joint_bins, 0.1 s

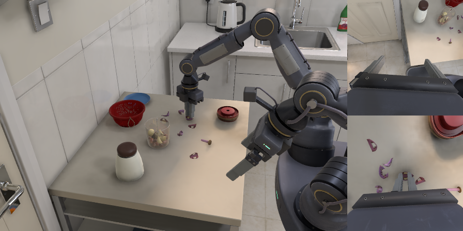R joints -13 39 -25 84 -5 57 120, 529 -260 909, 0 1 -100, -83 55 0, 12. L joints -35 -35 -15 116 -31 72 6, 308 283 1150, 53 -12 -84, -21 -98 0, 110. Torso joints 485. Base. Camera 315 846 1610, 21 -82 -53, -97 -23 -3

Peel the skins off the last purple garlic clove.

129 126 128 130 128 128 127 29 128 128 128 128 128 128 128 255 128 128 128 128
